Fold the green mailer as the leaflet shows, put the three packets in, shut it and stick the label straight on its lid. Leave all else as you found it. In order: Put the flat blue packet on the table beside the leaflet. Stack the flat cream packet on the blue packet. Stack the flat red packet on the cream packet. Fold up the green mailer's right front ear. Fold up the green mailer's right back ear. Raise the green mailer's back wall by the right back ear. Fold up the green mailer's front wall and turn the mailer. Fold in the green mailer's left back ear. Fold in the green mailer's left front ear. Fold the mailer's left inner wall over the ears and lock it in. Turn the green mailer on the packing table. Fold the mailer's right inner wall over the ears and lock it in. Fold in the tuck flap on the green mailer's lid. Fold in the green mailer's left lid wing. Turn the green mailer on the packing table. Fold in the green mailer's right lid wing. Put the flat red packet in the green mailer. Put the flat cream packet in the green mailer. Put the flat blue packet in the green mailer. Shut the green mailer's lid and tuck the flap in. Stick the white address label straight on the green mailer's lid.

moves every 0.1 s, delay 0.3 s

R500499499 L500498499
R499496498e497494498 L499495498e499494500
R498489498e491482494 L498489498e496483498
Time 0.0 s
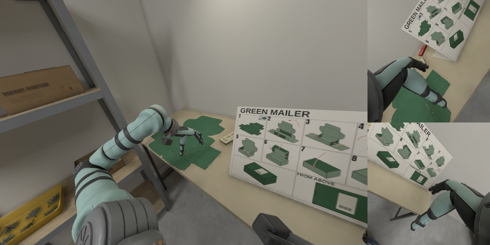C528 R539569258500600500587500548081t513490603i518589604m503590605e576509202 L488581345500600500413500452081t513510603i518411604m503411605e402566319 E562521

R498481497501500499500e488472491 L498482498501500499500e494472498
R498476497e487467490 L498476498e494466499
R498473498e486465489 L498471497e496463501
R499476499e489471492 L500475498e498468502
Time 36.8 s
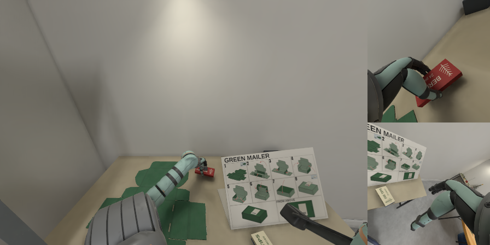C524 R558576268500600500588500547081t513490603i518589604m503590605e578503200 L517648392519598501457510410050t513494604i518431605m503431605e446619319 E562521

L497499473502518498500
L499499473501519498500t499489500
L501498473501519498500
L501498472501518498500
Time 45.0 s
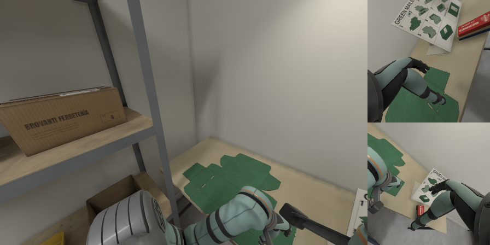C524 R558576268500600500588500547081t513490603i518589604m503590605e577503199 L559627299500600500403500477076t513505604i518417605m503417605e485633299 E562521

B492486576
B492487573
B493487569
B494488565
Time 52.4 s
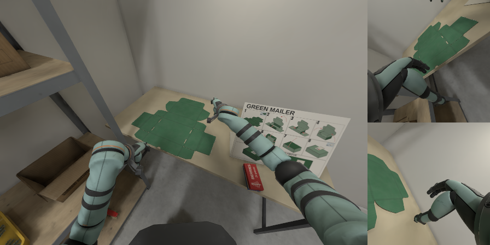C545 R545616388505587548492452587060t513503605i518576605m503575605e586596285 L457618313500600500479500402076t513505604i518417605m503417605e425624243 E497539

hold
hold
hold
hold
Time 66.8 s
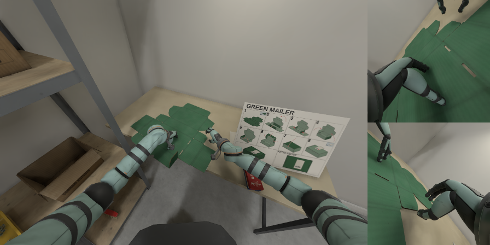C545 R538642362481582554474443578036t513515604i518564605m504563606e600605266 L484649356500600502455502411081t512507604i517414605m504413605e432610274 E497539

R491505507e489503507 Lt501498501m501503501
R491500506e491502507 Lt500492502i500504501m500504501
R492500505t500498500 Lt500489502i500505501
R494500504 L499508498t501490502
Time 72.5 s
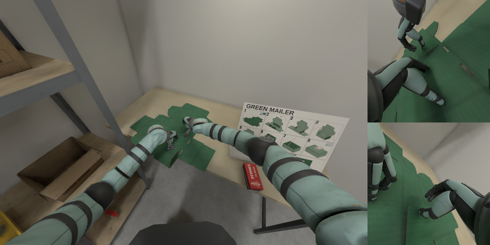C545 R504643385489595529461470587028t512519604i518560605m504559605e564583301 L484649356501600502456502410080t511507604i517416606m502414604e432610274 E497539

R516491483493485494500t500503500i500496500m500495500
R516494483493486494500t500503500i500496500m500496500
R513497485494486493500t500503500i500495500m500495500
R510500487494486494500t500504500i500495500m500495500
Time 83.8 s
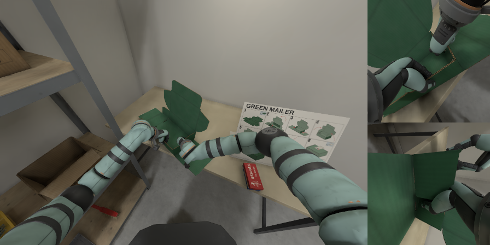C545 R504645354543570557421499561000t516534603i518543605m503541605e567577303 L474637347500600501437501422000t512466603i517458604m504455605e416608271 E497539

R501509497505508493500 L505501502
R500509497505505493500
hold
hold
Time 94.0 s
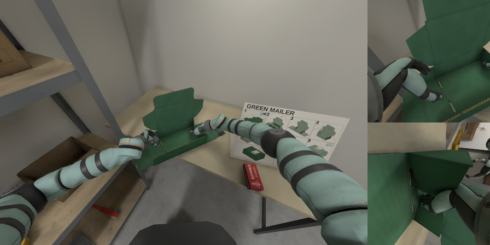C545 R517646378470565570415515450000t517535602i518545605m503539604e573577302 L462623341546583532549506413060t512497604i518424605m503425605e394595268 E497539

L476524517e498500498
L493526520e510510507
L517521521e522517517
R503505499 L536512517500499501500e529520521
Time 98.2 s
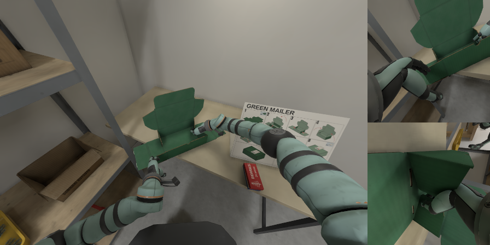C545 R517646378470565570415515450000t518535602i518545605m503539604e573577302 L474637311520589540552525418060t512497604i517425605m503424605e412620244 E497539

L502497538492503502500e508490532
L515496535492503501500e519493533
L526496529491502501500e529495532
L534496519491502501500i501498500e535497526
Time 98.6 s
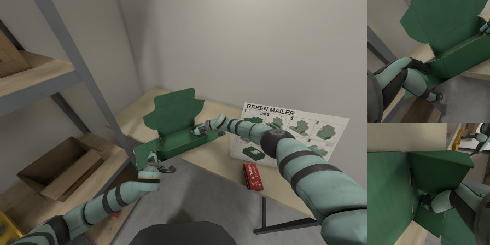C545 R517646378470565570415515450000t518535602i518545605m503539604e573577302 L471641324520593531550518415059t512497604i517426605m503425605e409616252 E497539

L538495508492502501500e538499519
L538495495493502501500e536502510
L533496487493502501500
L520497490i501500501
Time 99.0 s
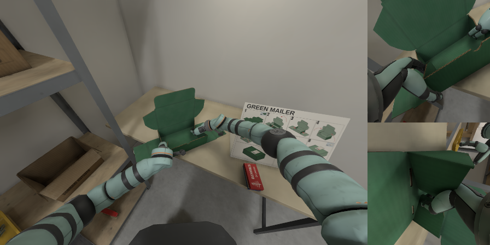C545 R517646378470565570415515450000t518535602i518545605m503539604e573577302 L482640334519597518547507412060t512497604i517424605m503425605e421613265 E497539

L507495496
L499480501502502501500i501501501
L495465503505504502500i500502500e498496506
L490463500508506504500i500502500e488495506
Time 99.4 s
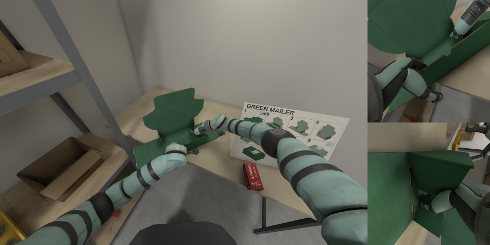C545 R517646378470565570415515450000t518535602i518545605m503539604e572577302 L493639330518598510545500411061t512497604i518422605m503424605e433615267 E497539

L484469495511508506500e477494503
L477482491513508506500e464494497
L473493487512509506500e455493492
L472498485512509506500e451489490
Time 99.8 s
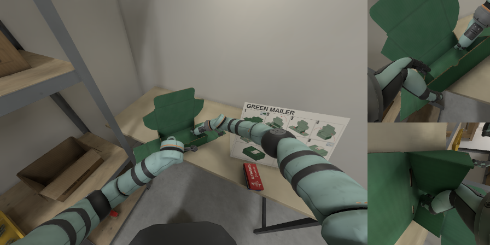C545 R517646378470565570415515450000t518535602i518545605m503539604e573577302 L489625331515597518538511408060t512497604i518424606m503424605e432613269 E497539

L472500485512509506500
L472501485512509506500
L473502484512509506500
L473505485512509506500e457475484
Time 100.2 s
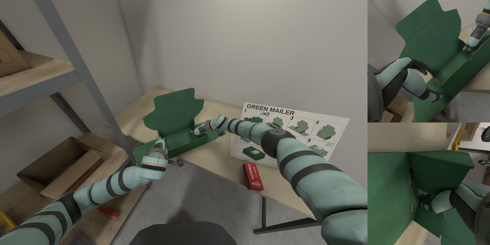C545 R517646378470565570415515450000t518535602i518545605m503539604e573577302 L477622325510593535524532408060t512497604i518424606m503424605e413610266 E497539

L474509487512509506500e461473484
L476514489512509506500e468476482
L478518490512509506500e475480482
L477522491511508505500e481484483
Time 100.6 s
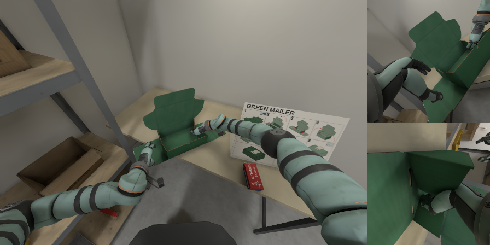C545 R517646378470565570415515450000t518535602i518545605m503539604e573577302 L464623319508585551507551414060t512497604i518424606m503424605e392601259 E497539

L479523492509506504500e486489485
L488514495505504503500
L497503499
hold
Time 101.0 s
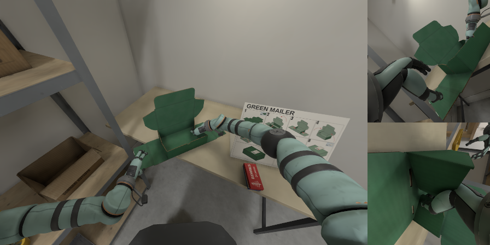C545 R517646378470565570415515450000t518535602i518545605m503539604e573577302 L454632315509576565492565425060t512497604i518424606m503424605e381592251 E497539

hold
hold
hold
hold
L502499500
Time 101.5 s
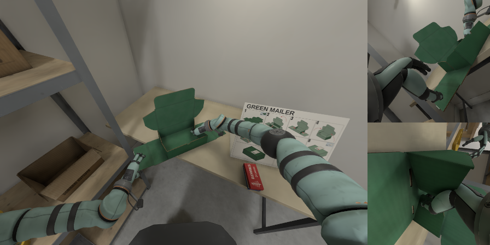C545 R517646378470565570415515450000t518535602i518545605m503539604e573577302 L452635314509574566489567427060t512497604i518424606m503424605e379590249 E497539

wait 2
R502505499506499504500 L501518504
R502505499508499505500 L501535508500501500500
L502534506e511514503
L502526504500501500500e509510504
L502514509
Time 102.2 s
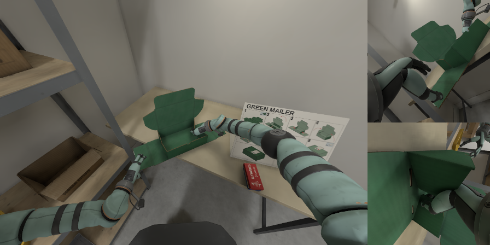C545 R517646378470563571415515450000t518535602i518545605m503539604e573577302 L452641316510574566489567427060t512497604i518424606m503424605e380592249 E497539

L502505515
L501498517
L501493515
L501486512
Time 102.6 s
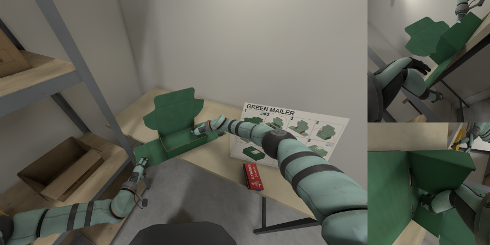C545 R517646378470563572414515451000t518535602i518545605m503539604e574577302 L452650319511574567488568427060t512497604i518424606m503424605e384597250 E497539

L501480509
L502471505500501500500e491484507
R502506498506499505500 L503464502500502500500i499500500e489479507
L504462502500504500500t500499501e489476506
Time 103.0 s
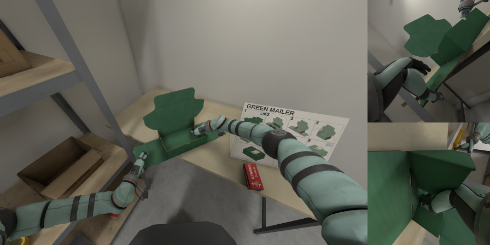C545 R517646378470563572414515451000t518535602i518545605m503539604e574577302 L452647325511574566488567427061t512497604i518424606m503424605e385595253 E497539

L506463503500507500500e489474507
L510465506500509500500t500498501e491475509
L514466509500510500500e495476512
L518470513500510500500t500496500e499478516
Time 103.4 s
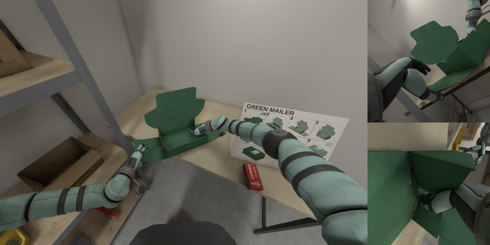C545 R518646378470562572414515451000t518535602i518545605m503539604e574577302 L453632327514574566485567427062t513499604i518424606m503424605e380587256 E497539

L521474515500511501500
L525478517500511501500
L528483519500510500500t500497500
L530488520500509500500
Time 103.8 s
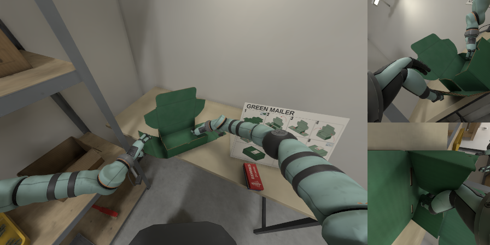C545 R518646378470562572414515451000t518535602i518545605m503539604e574577302 L459618331523574563474567431061t513498605i517424606m503424605e378576262 E497539

L529492519500509500500e516495523
L521496513500507500500
L514499508500504500500
L517503508500504500500
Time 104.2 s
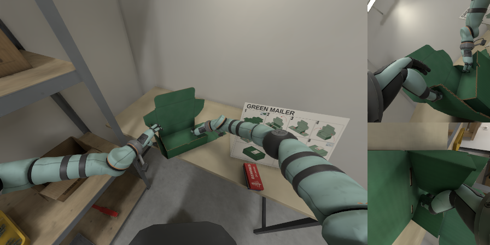C545 R517646378470562572414516451000t518535602i518545605m503539604e574577302 L472612339532574559464567435060t512497605i517424606m503424605e383572271 E497539

L522506512500506500500
L524510512500508500500t501500500
L523514511500509500500
L521517510500509500500e516513508
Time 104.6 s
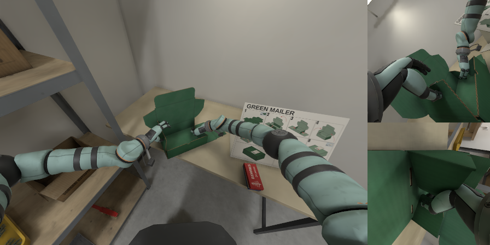C545 R518646378470562572414516451000t518535602i518545605m503539604e574577302 L479612343537574556458567439059t512495605i517424606m503424605e388572277 E497539

L518520509500508500500t501501500e516516506
L515522508500507500500
L513523506500506500500
L508514504500504500500
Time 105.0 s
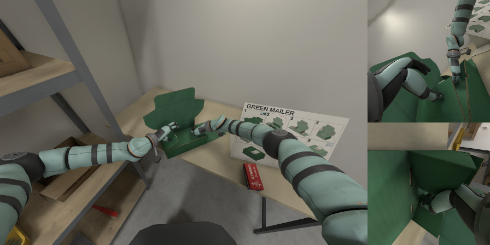C545 R517646378470562572414516451000t518535602i518545605m503539604e574577302 L489619348544574550450567445060t512496604i517424606m503424605e395577282 E497539

hold
L501501500t500502500
Lt500503500
Lt500504500
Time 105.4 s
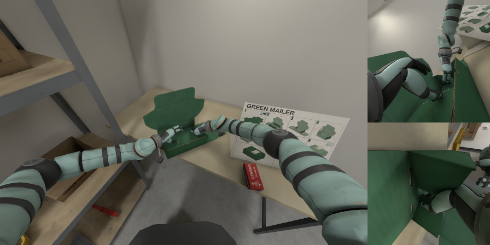C545 R517646378470562572414516451000t518535602i518545605m503539604e575577302 L492626349548574546446567449058t513495605i517424606m503424605e400585281 E497539

hold
L499497500t500501500i500501500m500503501
L484488496501501501500t500499500i500499500m500501500
L467479492502503503500t500491500i500505500m500503500
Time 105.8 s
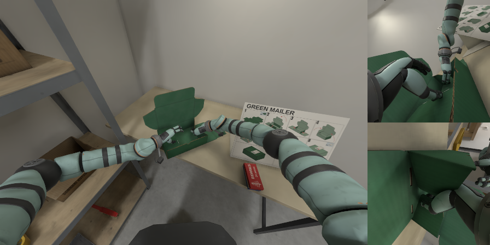C545 R517646378470562572414516451000t518535602i518545605m503539604e574577302 L492627349548574546446567449058t513495605i517424606m503424605e400586281 E497539

L459477490502504503500t500482498i500511500m500506499
L457480489503504503500t500482497i500513499m500507499
L457486487503503503500t499509500i500498500m500499501
L456492485502503504500t499518501m500496501
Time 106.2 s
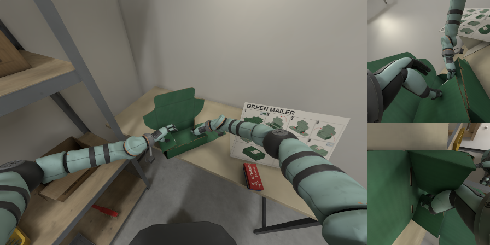C545 R517646378470562572414516451000t518535602i518545605m503539604e574577302 L482621347547575547443566452051t514490605i517426606m503427605e393581278 E497539

L455498485502504504500t499518501i500492500e484524451
L455502484503504503500t500507500
L455506484503503504500
L460511486503504504500t500499500
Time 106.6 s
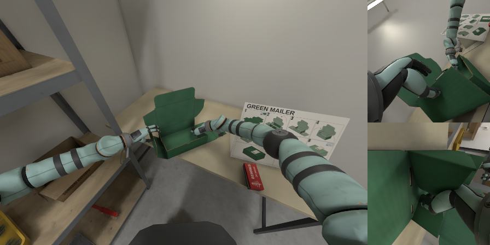C545 R517646378470562572414516451000t518535602i518545605m503539604e575577302 L462616341546576547437565457052t513492605i517428606m503428606e380580262 E497539

L477525493503504503500
L497536501503503503500
L514524509503500503500
L524505514503498503500
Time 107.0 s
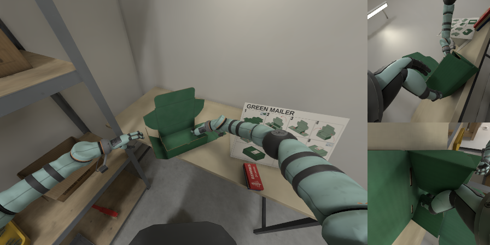C545 R518646378470562572414516451000t518535602i518545605m503539604e574577302 L444621335545576547431563464056t513495605i517427605m503427606e377590244 E497539

L527493515503497503500
L527490515503496503500
L527491515503497502500
L528492515503497502500
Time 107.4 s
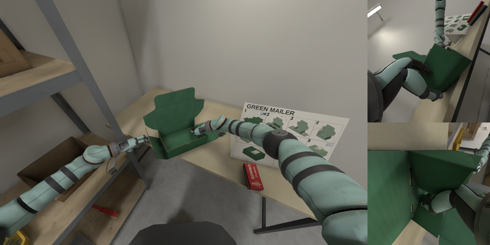C545 R518646378470562572414516451000t518535602i518545605m503539604e574577302 L450629339542575551429562467056t513495605i517427605m503427606e383597246 E497539

L530495515503497503500
L530497515502498503500
L528501515502497503500
L526506514503497504500t500497500i500502500m500503500
